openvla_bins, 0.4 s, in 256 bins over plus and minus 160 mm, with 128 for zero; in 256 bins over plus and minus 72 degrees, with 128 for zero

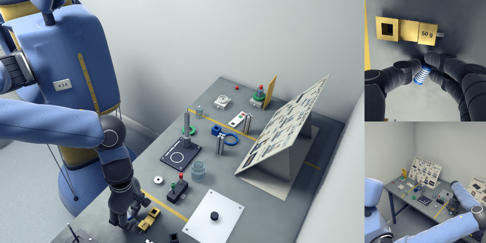R -164 302 937, 1 71 70, -50 62 -61, 7, tips 0 -17 176, 15 8 177, -15 16 178. Base. Camera 899, -1 -72 -70

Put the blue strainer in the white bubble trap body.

126 108 110 128 147 148 7 128 128 128 128 128 128 128 128 128 128 128 128
